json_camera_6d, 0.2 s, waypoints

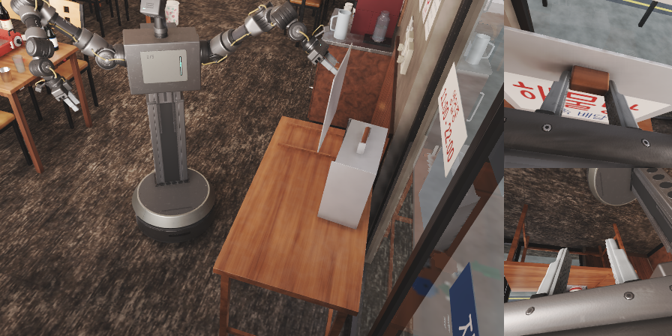R -782 -281 1790, 37 62 70, -24 -66 71, 46. L 333 -395 1596, 76 64 15, -36 60 -71, 44. Base. Camera 1411, 7 -75 -66
{"right": {"position": [-0.782, -0.281, 1.790], "rotation": [-0.898, 0.432, 0.090, -0.245, -0.657, 0.713], "gripper": 0.046}, "left": {"position": [0.333, -0.395, 1.596], "rotation": [0.542, -0.485, -0.686, -0.364, 0.600, -0.712], "gripper": 0.044}, "base": [0.000, 0.000, 0.000]}

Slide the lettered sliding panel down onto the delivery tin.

{"right": {"position": [-0.781, -0.282, 1.790], "rotation": [-0.897, 0.433, 0.090, -0.245, -0.655, 0.715], "gripper": 0.046}, "left": {"position": [0.398, -0.379, 1.608], "rotation": [0.540, -0.483, -0.689, -0.372, 0.598, -0.710], "gripper": 0.034}, "base": [0.000, 0.000, -0.001]}
